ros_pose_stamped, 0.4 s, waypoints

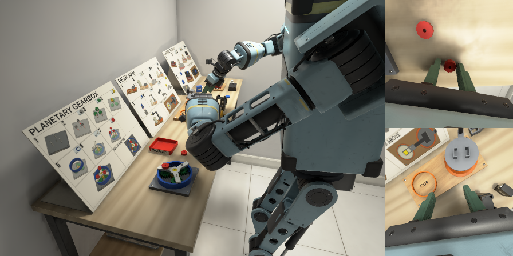R 407 -395 123, 46 -16 -87, -34 -94 -1, 60. L 338 -21 17, -2 0 -100, -28 -96 0, 34. Base. Camera 160 769 576, 23 -84 -49, -96 -27 0
right_pose: {position: {x: 0.4073, y: -0.3949, z: 0.1233}, orientation: {x: 0.953, y: -0.166, z: 0.251, w: 0.040}}
right_gripper: {position: 0.0597}
left_pose: {position: {x: 0.3385, y: -0.0213, z: 0.0171}, orientation: {x: -0.990, y: 0.141, z: 0.009, w: 0.001}}
left_gripper: {position: 0.0342}
base: {forward: 0.0000, left: 0.0000, turn_left: 0.000}

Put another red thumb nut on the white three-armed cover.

right_pose: {position: {x: 0.4072, y: -0.3949, z: 0.1230}, orientation: {x: 0.953, y: -0.166, z: 0.251, w: 0.040}}
left_pose: {position: {x: 0.3382, y: -0.0214, z: 0.0131}, orientation: {x: -0.990, y: 0.141, z: 0.008, w: 0.001}}
left_gripper: {position: 0.0112}
